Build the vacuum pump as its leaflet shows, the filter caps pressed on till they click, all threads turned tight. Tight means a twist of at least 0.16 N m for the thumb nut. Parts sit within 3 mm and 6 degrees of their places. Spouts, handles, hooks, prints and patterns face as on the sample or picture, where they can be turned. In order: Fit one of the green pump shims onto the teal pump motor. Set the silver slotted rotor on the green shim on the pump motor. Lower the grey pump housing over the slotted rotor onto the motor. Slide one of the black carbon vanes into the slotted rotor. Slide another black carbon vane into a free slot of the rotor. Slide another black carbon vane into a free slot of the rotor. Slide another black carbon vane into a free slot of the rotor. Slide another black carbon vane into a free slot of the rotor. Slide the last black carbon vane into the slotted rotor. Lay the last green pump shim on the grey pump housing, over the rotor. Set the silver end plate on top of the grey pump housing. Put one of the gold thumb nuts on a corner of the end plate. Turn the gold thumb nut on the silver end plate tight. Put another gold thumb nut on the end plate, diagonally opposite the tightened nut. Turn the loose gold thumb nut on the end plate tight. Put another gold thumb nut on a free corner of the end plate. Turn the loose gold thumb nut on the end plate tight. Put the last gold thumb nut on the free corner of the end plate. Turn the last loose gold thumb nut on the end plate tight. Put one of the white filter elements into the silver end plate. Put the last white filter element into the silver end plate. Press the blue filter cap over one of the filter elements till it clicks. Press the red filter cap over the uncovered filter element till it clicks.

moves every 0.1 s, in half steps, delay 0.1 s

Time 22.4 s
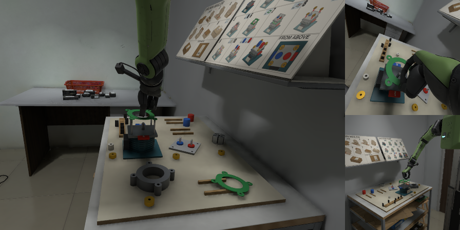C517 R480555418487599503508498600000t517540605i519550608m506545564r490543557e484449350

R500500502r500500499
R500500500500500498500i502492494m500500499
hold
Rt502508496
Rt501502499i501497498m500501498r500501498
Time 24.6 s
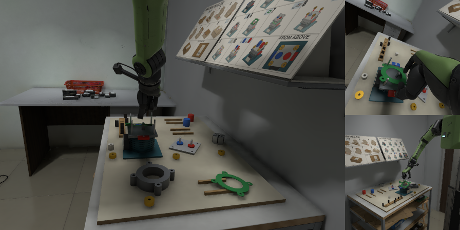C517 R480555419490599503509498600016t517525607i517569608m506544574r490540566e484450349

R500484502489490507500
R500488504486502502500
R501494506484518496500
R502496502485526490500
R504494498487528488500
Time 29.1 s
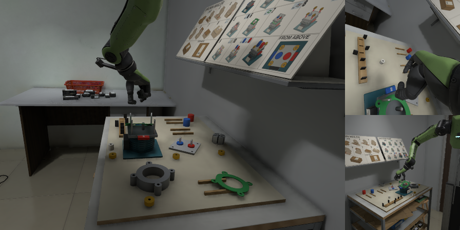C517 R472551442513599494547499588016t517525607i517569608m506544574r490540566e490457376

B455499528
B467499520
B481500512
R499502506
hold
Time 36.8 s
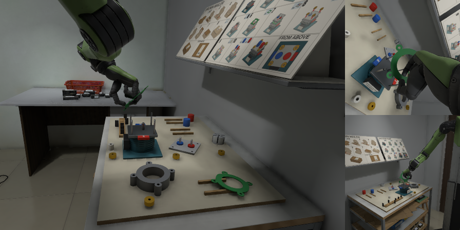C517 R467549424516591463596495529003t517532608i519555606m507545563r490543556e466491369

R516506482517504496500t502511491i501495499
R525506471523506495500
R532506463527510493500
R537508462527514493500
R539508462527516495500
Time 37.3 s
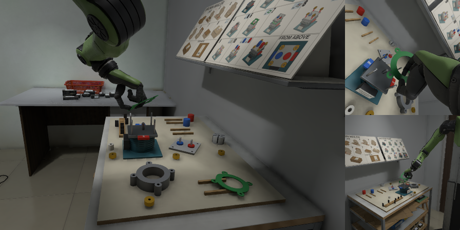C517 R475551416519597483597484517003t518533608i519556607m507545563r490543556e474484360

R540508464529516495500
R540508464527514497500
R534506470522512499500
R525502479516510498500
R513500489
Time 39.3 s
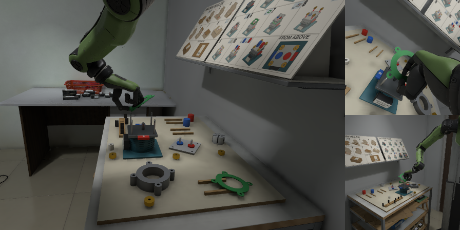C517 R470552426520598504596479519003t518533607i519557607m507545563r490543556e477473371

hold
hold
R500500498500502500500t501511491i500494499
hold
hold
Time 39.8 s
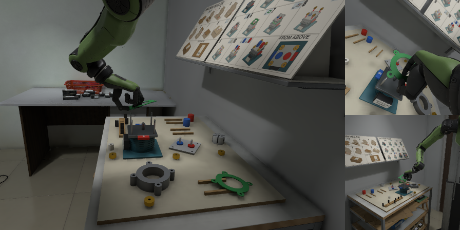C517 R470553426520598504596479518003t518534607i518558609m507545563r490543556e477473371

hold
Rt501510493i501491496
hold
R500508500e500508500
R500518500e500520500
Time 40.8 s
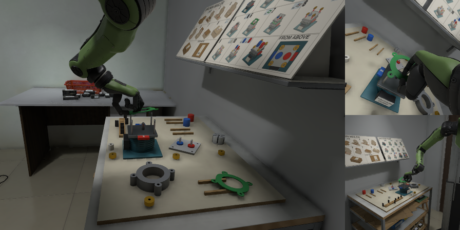C517 R469557426520598504596479518003t517534606i518559609m507545563r490543556e477477371

hold
hold
Rt502509494i502490495
hold
hold
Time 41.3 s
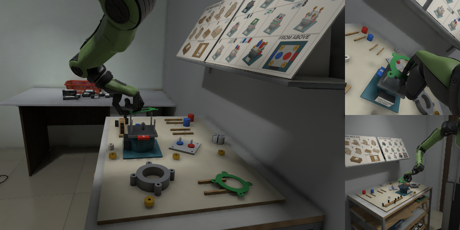C517 R470557426520598504596479518003t517534606i518558609m507545563r490543556e477477371

hold
hold
hold
hold
hold
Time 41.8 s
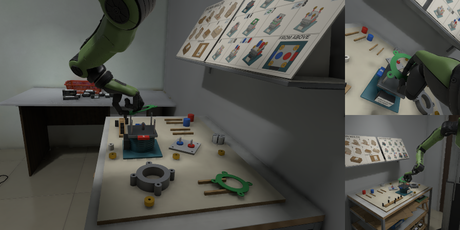C517 R469557426520598504596479518003t518534606i518558608m507545563r490543556e477477371

hold
hold
hold
hold
R481496512500496504500
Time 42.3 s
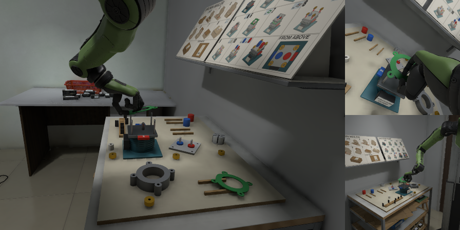C517 R469557426520598504596479518003t518534607i518558608m507545563r490543556e477477371

R457490525501494508500
R437486539501492510500
R426486546501490512500
R422484550502488514500
R422482548502488514500
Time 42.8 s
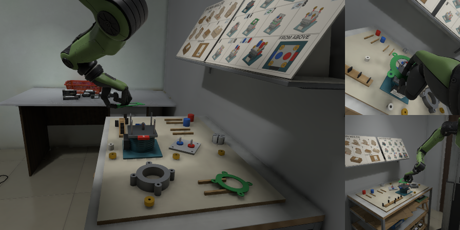C517 R452553437510599506596489526003t518534607i518558608m507545563r490543556e471485375

R424482548502488514500
R422482550504488517500
R422482550504488517500
R424484546502488514500
R439486537501490512500
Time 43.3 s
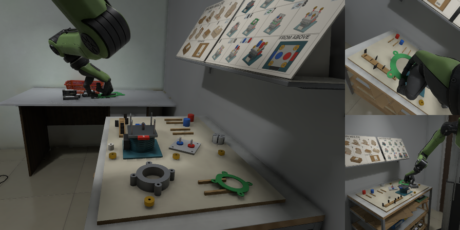C517 R431548450494599509593502537003t518534607i518558608m507545563r490543556e459495381

R457490527501494508500
R476494513502496504500
R492498503502498502500
hold
hold
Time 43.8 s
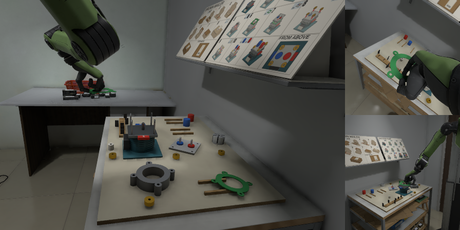C517 R425547454490599509591506540003t518534607i518558608m507545563r490543556e455498383

B500500496
B500500485
B500500469
R502500496 B500500453
R504500496 B500500442
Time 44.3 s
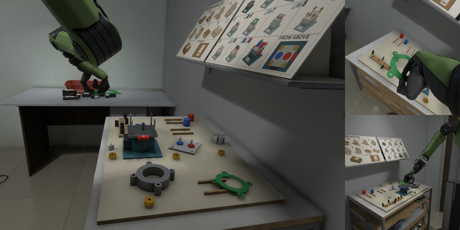C517 R435547450491599510595506532003t518534607i518558608m507545563r490543556e459498376

B500500435
B500500432
B500500433
B500500439
B500500450
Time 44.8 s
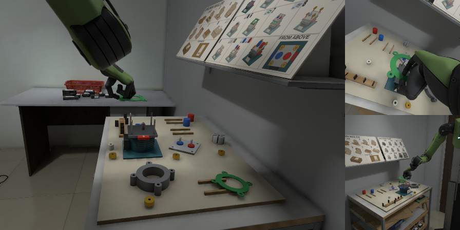C517 R463547432493599512600506508003t518534607i518558608m507545563r490543556e468497354

B500500463
B500500478
R498500502
hold
hold
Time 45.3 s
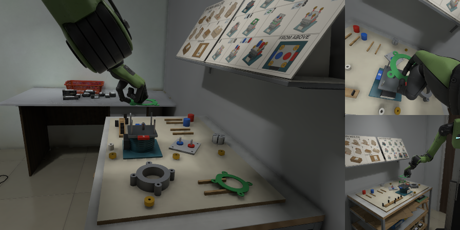C517 R470547425494599513600506500003t518534607i518558608m507545563r490543556e469498348

hold
hold
R498496502
R495492506500502500500
hold
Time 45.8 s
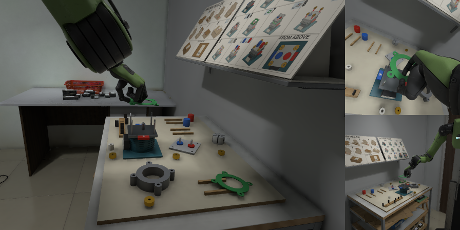C517 R469546426494599513600506500003t518534607i518558608m507545563r490543556e469498348

R498498502t501509494i502490495
hold
hold
R500504500
R500518500e500518500
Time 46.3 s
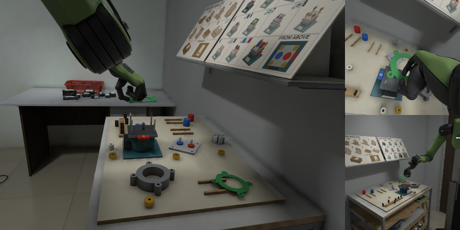C517 R469546426494599513600506500003t518533607i519556607m507545563r490543556e469498349

R500534500i501492497e500536500
R498542500e500544500
R498540500e500544500
R498532500e500536500
R500516500
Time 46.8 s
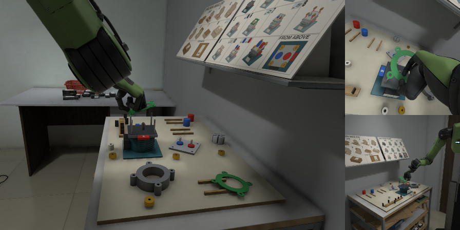C517 R469556426494599513600506499003t518533607i519556607m507545563r490543556e469509349

hold
R500500500
hold
Rt501510493i501493498
hold
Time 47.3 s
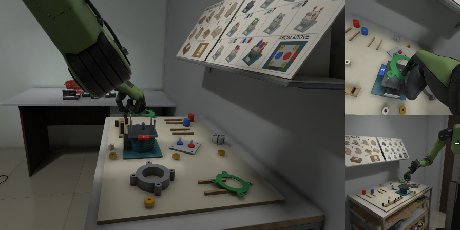C517 R469557426494599513600506499003t518533607i519556607m507545563r490543556e469509349

hold
hold
hold
hold
hold
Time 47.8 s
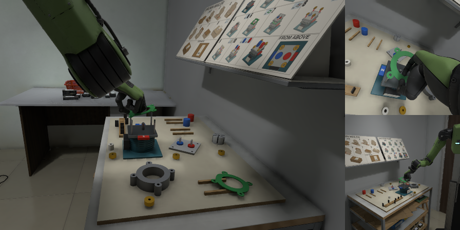C517 R469557426494599513600506499003t518533607i519556607m507545563r490543556e469509349

hold
hold
hold
hold
Rt500511492
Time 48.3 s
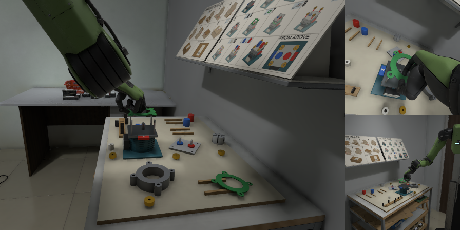C517 R469557426494599513600506499003t518533607i519556607m507545563r490543556e469509349

hold
hold
hold
hold
hold
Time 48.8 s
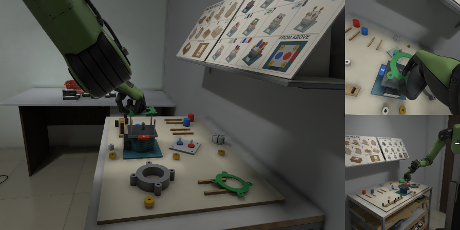C517 R469557426494599513600506499003t517533607i519557608m507545563r490543556e469509349

R500502502
R500504502502502500500
R500504502
R500502500
hold
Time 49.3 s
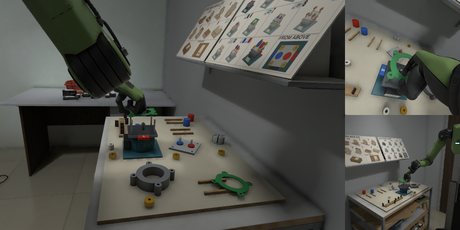C517 R469557426494599513600506499003t517533607i519557608m507545563r490543556e469509349

hold
hold
R500500500502498500500
hold
hold
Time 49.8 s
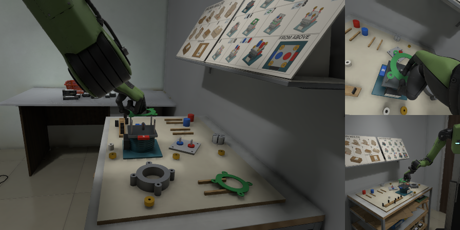C517 R469557426494599514600506500003t517533607i519557608m507545563r490543556e469509348

hold
R500500500
hold
R500504500
R500506500e502506498
R500506500t502511491i501493498e504512498
R500506500e504512500
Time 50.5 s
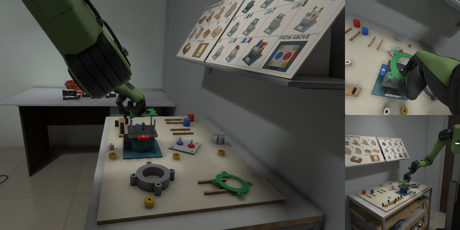C517 R469558426494599514600506500003t517533607i518557608m507545563r490543556e469510348

R500508500e504510500
R500508500e502510498
R500508500e502510498
R500508500500500500500e500510498
R500510500e500510498
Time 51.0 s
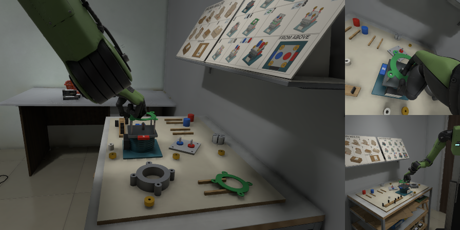C517 R470561426494599514600506500003t517534607i518558609m507545563r490543556e469512348

R500510500e500510498
R498508500e500508500
R498506500e500508500
R500506500e500506500
R500504500e502504500
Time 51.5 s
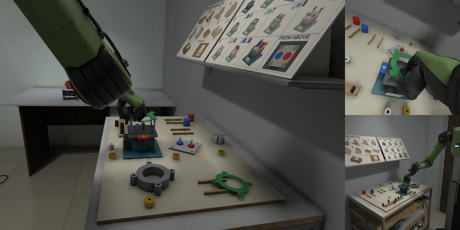C517 R469563426494599514600506500003t517534607i518558609m507545563r490543556e469514348

R500504500t502510493e500504500
hold
hold
hold
R500498500
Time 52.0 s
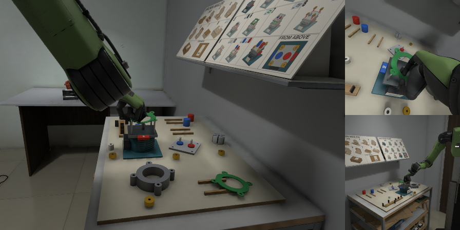C517 R469563426494599514600506500003t518534607i518558609m507545563r490543556e469515348

R500484500e500484498
R500470500e500468498
R500464500e500460498
R500470500e500468498
R500482500e500482500
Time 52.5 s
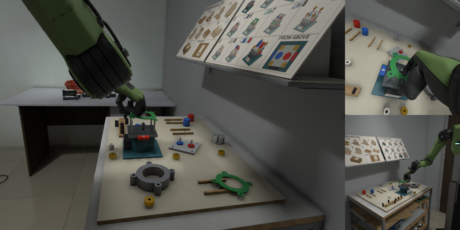C517 R469556426494599515600506500003t518534607i518558609m507545563r490543556e469508348

R500496500
Rt501510493i502491496
R500500500
hold
hold
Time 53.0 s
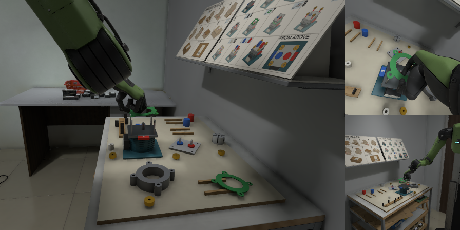C517 R469556426494599514600506500003t518534607i519558609m507545563r490543556e469507348

R498504500
R496508500498500502500
R496508498
hold
R498500500
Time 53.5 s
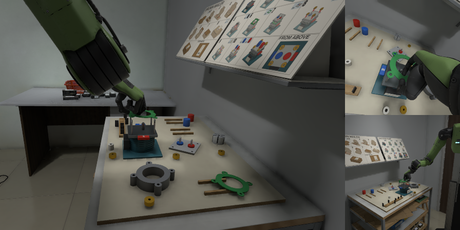C517 R469557426493599513600507499003t518534607i519558609m507545563r490543556e468508348

hold
hold
hold
hold
hold
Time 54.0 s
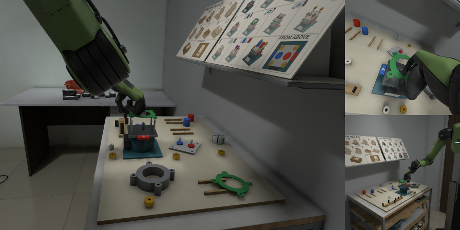C517 R469557426493599513600507499003t518534607i519558609m507545563r490543556e468508348

hold
hold
hold
hold
hold
hold
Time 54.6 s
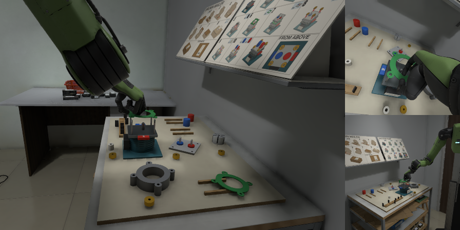C517 R469557426493599513600507500003t518534607i519558609m507545563r490543556e468508348

R500500500500502500500
R502500500502502500500
hold
R500500498
hold
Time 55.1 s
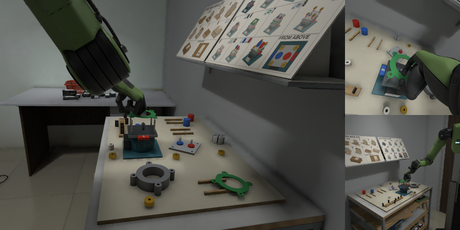C517 R469557426493599514600507499003t518534607i519558609m507545563r490543556e468508348

hold
hold
hold
R500502502t501509494i501490495
R500504500
R500506500e500508500
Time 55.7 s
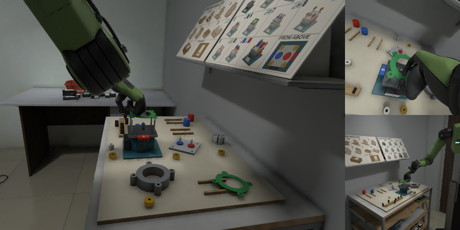C517 R469558426493599514600507499003t518533607i519557608m507545563r490543556e468508348

R500506500e502512500
R498506500e500510500
R498508500e500508500
R500510500e500510500
R500510500e500510500
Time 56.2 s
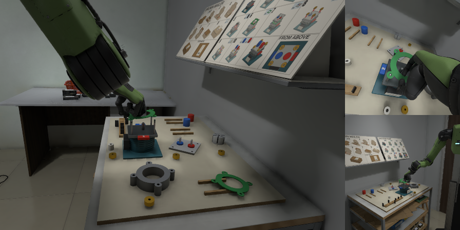C517 R469560426493599514600507499003t518533607i519556607m507545563r490543556e468510348

R500508500e500510500
R500508500t501510493i501493497e500510500
R500508500e500510500
R500508500e500508500
R500506500e500508500
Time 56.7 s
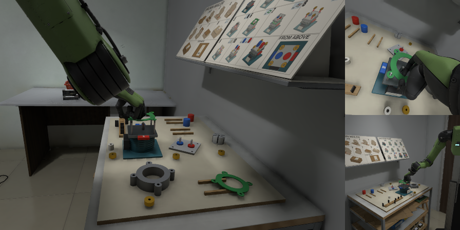C517 R469562426493599514600507499003t518533607i519556607m507545563r490543556e468513348

R500504500e500506500
R500504500e500504500
Re500504500
hold
hold
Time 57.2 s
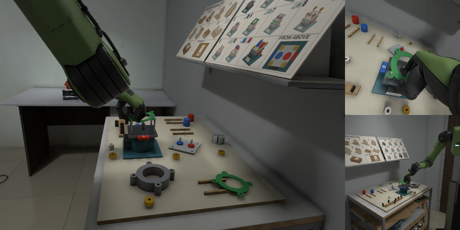C517 R469563426493599514600507499003t518533608i519556607m507545563r490543556e468513348

R500498500
R500486500e500484498
R500470500e500468498
R500464498e500462498
R500472498e500472498
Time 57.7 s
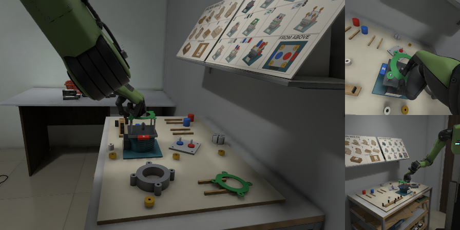C517 R469557426493599514600507499003t518533608i519556607m507545563r490543556e468508348

hold
Rt500511492i501493498
hold
hold
hold
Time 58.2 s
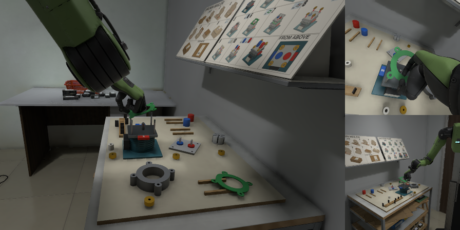C517 R469556426493599514600507499003t517533607i518557608m507545563r490543556e468506348

hold
hold
hold
hold
hold
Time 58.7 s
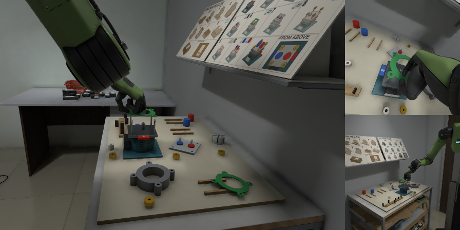C517 R469556426493599514600507499003t517533607i518557608m507545563r490543556e468506348

hold
hold
hold
hold
hold
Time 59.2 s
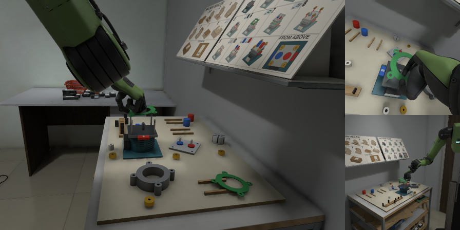C517 R469556426493599514600507499003t517533607i518557608m507545563r490543556e468506348

hold
hold
hold
hold
hold
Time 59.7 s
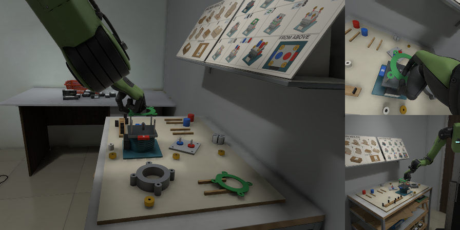C517 R469556426493599514600507499003t517533607i518557608m507545563r490543556e468506348

R500504502498500500500
R502510502496498500500
hold
R500504500498500500500
hold
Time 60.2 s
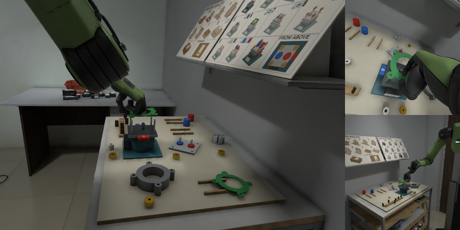C517 R469557426493599512600507499003t517533607i518557608m507545563r490543556e468507349

hold
hold
hold
hold
R500504500
